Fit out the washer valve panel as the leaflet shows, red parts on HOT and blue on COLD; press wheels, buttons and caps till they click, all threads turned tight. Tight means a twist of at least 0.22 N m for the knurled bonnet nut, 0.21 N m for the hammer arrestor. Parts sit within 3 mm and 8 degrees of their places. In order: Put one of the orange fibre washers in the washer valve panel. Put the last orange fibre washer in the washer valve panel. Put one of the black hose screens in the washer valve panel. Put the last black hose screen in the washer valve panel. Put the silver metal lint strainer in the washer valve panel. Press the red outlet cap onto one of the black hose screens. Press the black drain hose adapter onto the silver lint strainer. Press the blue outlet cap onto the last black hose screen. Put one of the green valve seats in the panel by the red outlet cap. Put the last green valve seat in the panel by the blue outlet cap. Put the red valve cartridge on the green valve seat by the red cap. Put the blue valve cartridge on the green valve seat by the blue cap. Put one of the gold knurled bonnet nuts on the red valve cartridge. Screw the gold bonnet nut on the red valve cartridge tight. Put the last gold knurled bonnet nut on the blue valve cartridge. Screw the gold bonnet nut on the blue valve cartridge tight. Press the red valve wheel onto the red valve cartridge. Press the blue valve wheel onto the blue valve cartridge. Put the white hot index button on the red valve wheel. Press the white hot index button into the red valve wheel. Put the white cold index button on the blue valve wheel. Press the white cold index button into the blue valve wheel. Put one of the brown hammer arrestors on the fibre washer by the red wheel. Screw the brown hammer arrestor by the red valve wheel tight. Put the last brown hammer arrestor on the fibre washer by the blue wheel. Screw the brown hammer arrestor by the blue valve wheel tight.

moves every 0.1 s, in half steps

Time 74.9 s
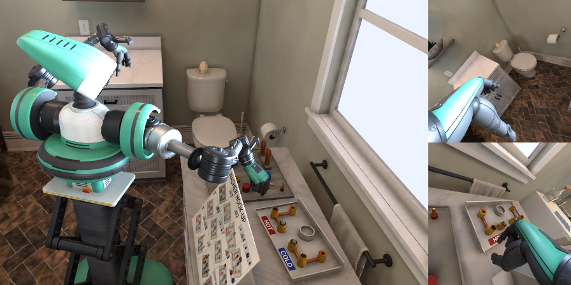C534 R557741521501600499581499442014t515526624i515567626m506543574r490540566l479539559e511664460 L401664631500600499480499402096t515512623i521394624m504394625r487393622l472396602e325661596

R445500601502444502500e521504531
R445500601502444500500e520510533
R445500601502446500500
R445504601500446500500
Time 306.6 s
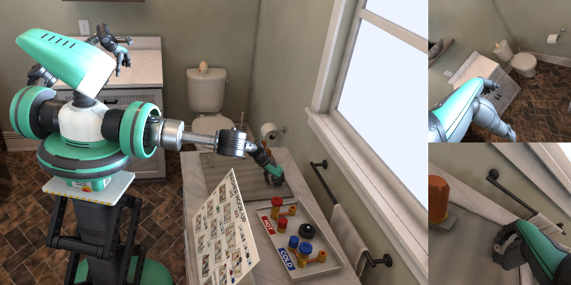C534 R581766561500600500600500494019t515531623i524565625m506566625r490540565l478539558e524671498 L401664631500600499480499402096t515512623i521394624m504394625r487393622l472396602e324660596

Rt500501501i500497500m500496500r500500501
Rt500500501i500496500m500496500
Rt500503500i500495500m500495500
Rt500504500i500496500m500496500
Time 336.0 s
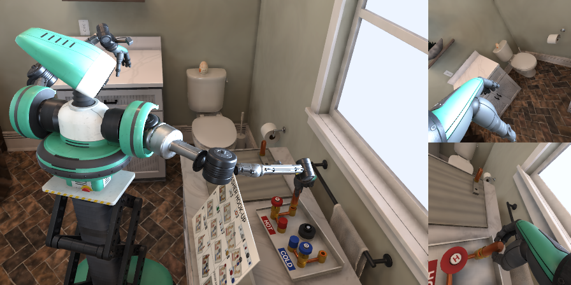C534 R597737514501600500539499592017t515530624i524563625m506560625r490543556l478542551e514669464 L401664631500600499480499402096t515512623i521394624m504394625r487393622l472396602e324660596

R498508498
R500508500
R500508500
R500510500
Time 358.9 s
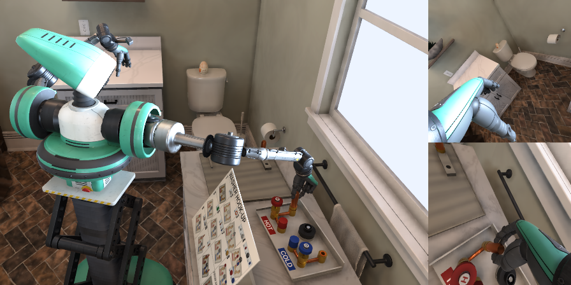C534 R597742515476595482578530555021t515527624i524562625m507564626r491540558l479540553e519660475 L401664631500600499480499402096t515512623i521394624m504394625r487393622l472396602e324660596

R498500492500606500500m499490496l500501498
R496500492500606500500i498492497r499501499
R496502492498608502500
R494502494498610502500
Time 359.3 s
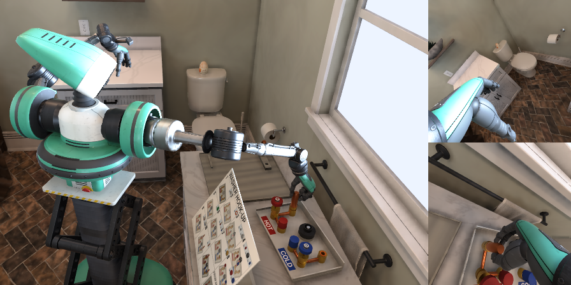C534 R597742514471595506594530482021t516527624i524562625m506564626r490542557l478541551e519656476 L401664631500600499480499402096t515512623i521394624m504394625r487393622l472396602e324660596

R492500494498612500500r500501499l500501499
R492500496500612500500
R492500496500610502500
R490500498500610502500
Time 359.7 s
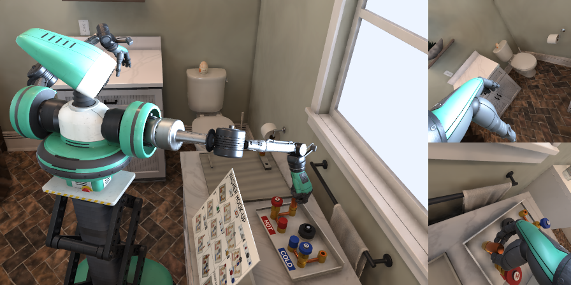C534 R597742514485595526550530419021t516527625i524562625m506563626r490542556l478542551e521658481 L401664631500600499480499402096t515512623i521394624m504394625r487393622l472396602e324660596

R490500500500610502500t501511497i499493498m500492497r500501500
R490500502500610500500t500512497m500491497
R490500504500610500500t500513496
R492500506502608500500
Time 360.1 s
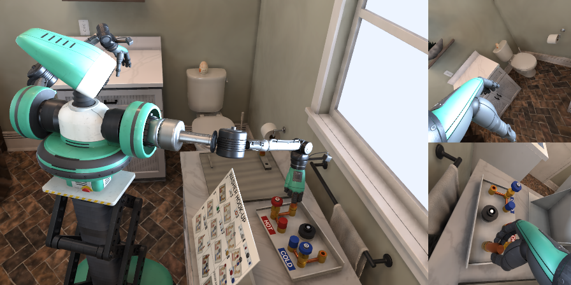C534 R596742514510595529473530409021t516526625i524562625m506563626r490543556l478542551e524665490 L401664631500600499480499402096t515512623i521394624m504394625r487393622l472396602e324660596

R494500506502590500500
R496500506500566500500t501511497i499494498m500493497
R498500502500520500500t500504499i500498499m500497499
R500500500502470500500t500499500i500501500m500501500
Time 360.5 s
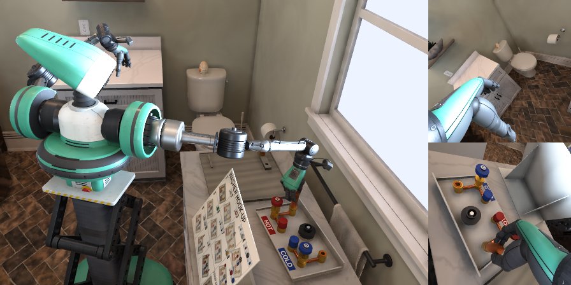C534 R595742514521595521434530431022t516526624i524562625m507563625r490543556l478542551e524669496 L401664631500600499480499402096t515512623i521394624m504394625r487393622l472396602e324660596

R504500498502432500500i500502500m500502500
R506500498500408500500t499499500i500502500m500503500
R506498498500396500500t500498500i500502500m500503500
R506498498500396500500t500496500i500503500m500504500e492470452
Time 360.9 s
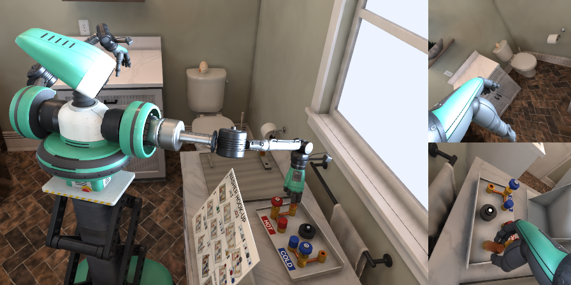C534 R596742514504595530487530405026t516524624i525566625m506565625r490543556l478542551e523664489 L401664631500600499480499402096t515512623i521394624m504394625r487393622l472396602e324660596

R506500500500396500500t500498500i499502500
R506500502502396500500
R506498500500398500500t500501500
R506498502500398500500i500499500
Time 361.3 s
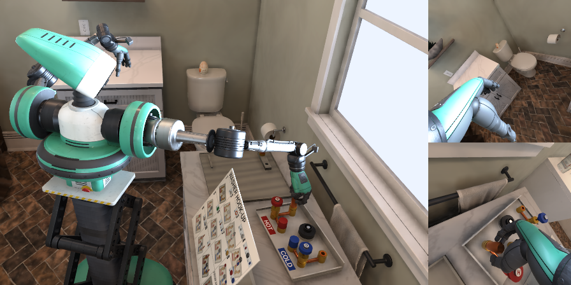C534 R596742514482595524558530424031t516522624i524568625m507568626r490543556l478542551e521658480 L401664631500600499480499402096t515512623i521394624m504394625r487393622l472396602e324660596

R504498504500396500500i500501500m500502500r500499502l500499501
R502498504500396500500t499501500r500498506l501498505
R502500506500398500500m500501500
R502500506500398500500i500501500l500499503e495510484
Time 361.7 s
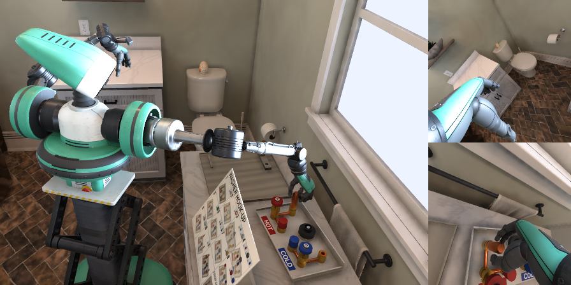C534 R597742514470595504594530487031t515523624i524569625m507570626r490541561l479540554e519656476 L401664631500600499480499402096t515512623i521394624m504394625r487393622l472396602e324660596

R500498506500396500500t500501500r500500503l500500502
R498498504500398500500t500502500i500498500m500497500r500499505l500499504
R498500502500416500500t500505500i500495500m500494500r500499504l501499504
R498500504500438500500i500495500
